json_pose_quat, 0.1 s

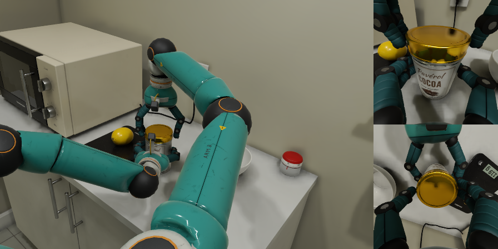R 651 -252 127, 0 1 -100, 20 98 1, 82, tips 0 -48 145, 12 50 147, -12 51 147. L 651 -249 67, 95 -18 -26, -18 -98 -1, 70, tips 0 45 145, 12 -42 146, -12 -42 146. Camera -133 -218 600, 86 -12 -49, -10 -99 6
{"right": {"position": [0.651, -0.252, 0.127], "rotation": [0.000, -0.101, -0.995, -0.003], "gripper": 0.082, "thumb": [0.000, -0.048, 0.145], "index": [0.012, 0.050, 0.147], "middle": [-0.012, 0.051, 0.147]}, "left": {"position": [0.651, -0.249, 0.067], "rotation": [0.054, 0.789, -0.075, 0.607], "gripper": 0.070, "thumb": [0.000, 0.045, 0.145], "index": [0.012, -0.042, 0.146], "middle": [-0.012, -0.042, 0.146]}}

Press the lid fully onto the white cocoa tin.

{"right": {"gripper": 0.094, "thumb": [0.000, -0.056, 0.145], "index": [0.012, 0.056, 0.147], "middle": [-0.012, 0.056, 0.147]}, "left": {"position": [0.652, -0.249, 0.067], "gripper": 0.055, "thumb": [0.000, 0.008, 0.135], "index": [0.012, -0.011, 0.140], "middle": [-0.012, -0.013, 0.140]}}
